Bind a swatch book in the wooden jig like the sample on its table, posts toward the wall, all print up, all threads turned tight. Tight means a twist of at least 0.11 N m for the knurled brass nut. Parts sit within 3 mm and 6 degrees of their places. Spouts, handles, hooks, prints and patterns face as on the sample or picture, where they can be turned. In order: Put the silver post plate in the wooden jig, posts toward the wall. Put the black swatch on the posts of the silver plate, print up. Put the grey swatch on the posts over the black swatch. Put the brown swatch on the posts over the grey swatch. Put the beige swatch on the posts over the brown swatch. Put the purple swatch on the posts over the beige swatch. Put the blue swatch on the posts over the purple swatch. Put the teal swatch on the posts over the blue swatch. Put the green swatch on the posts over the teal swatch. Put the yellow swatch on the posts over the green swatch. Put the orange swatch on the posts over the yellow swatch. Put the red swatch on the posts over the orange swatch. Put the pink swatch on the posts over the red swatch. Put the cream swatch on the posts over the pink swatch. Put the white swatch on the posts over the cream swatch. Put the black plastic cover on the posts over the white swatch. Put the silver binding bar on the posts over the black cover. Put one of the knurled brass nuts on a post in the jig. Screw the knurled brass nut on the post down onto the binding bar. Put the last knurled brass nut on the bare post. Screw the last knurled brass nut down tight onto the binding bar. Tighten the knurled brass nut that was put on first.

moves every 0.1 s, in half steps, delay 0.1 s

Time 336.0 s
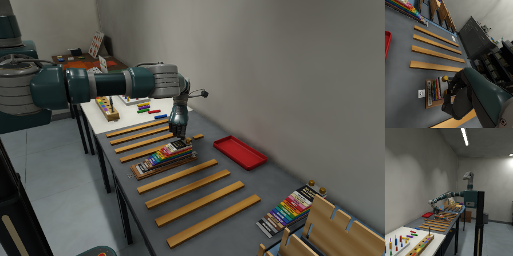C529 R490629464499600498494498400005t517531606i518559608m506543574r490540566l478539560e477553416

Rt502516492m500500497r500500497l501501497
Rt502517492i504483490m500500497r500500497l501501497
Rt501516491m500500497
Ri503483489m500500497r500500497l500500498
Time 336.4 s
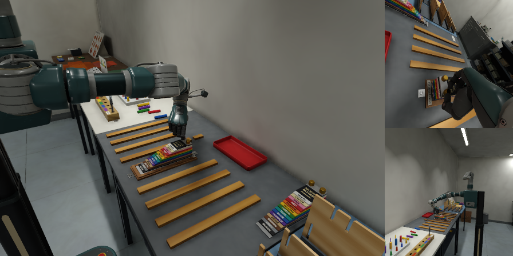C529 R489629464499600498494498400004t518533606i519559608m506543570r490540562l479540556e477553416

Rm500500497r500500497l500500498
hold
Rm500500497r500501498l500501498
R497500499500502500500
